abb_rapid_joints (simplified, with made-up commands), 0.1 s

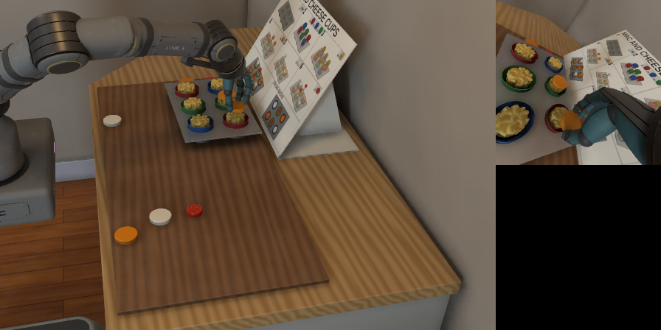R joints 44 51 64 85 -27 40 -33, 581 69 99, -1 0 -100, 68 73 -1, 32, tips 13 16 104, 18 61 105, 3 60 105. Torso joints 532. Base. Camera 286 -1123 788, 22 79 -57, 97 -25 3
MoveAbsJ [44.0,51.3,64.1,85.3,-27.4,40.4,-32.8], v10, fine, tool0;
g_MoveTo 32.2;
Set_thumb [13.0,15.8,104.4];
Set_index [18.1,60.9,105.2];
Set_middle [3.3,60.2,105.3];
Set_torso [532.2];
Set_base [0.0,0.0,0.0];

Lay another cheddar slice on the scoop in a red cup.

MoveAbsJ [40.9,52.0,62.9,84.5,-27.9,38.8,-31.4], v150, fine, tool0;
g_MoveTo 17.7;
Set_thumb [13.4,20.0,103.8];
Set_index [18.0,58.4,104.8];
Set_middle [3.4,58.4,104.9];
Set_base [0.2,0.1,0.0];
